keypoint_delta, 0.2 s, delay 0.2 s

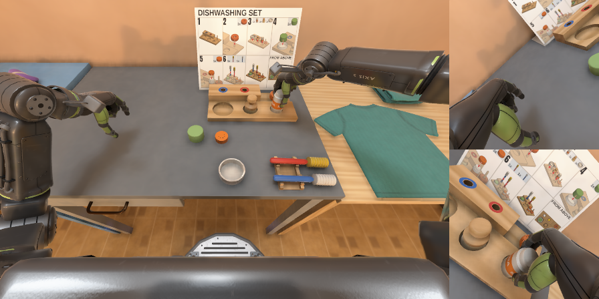R 211 402 521, 0 100 0, -10 0 99, 39, tips 15 18 124, 23 73 125, 6 71 125, -10 43 56, -22 42 51. L -315 359 355, 1 99 11, -10 11 -99, 48, tips 15 -4 124, 15 -90 126, 6 -44 74, -10 -40 66, -21 -39 60. Base. Head 0 54. Camera 1307, 0 82 58, 100 0 0

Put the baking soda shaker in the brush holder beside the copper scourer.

R501500500499500505500500496t500500500i500501500m500501500r500500500l500500500 L500500500500500504499500495t500500500i500500500m500500499r500500500l500500500 B500500500 E501500
